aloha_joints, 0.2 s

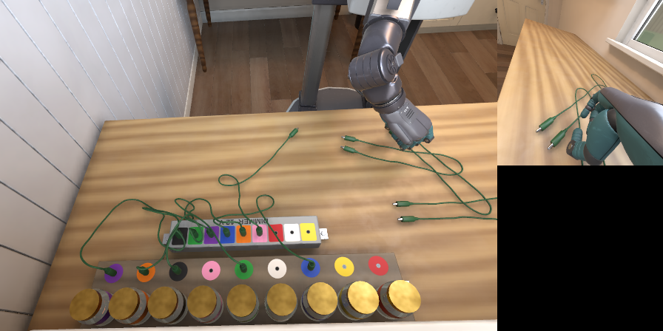R joints 16 78 49 41 -83 -73, 549 -7 37, -24 16 -96, 56 83 0, 7, tips 18 29 104, 18 67 105, 6 36 87, -8 31 78, -18 32 70. Torso joints 609. Base. Camera 1030 -305 582, -55 -11 -83, -13 99 -5
[0.281, 1.370, 0.049, 0.708, -1.455, -1.269, 0.08, 0.018, 0.029, 0.104, 0.018, 0.067, 0.105, 0.006, 0.036, 0.087, -0.008, 0.031, 0.078, -0.018, 0.032, 0.070, 0.609, 0.000, 0.000, 0.000]

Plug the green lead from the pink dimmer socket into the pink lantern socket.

[0.283, 1.370, 0.049, 0.709, -1.456, -1.271, 0.08, 0.018, 0.028, 0.104, 0.018, 0.067, 0.105, 0.006, 0.036, 0.087, -0.008, 0.031, 0.078, -0.018, 0.032, 0.071, 0.609, 0.000, -0.032, 0.000]
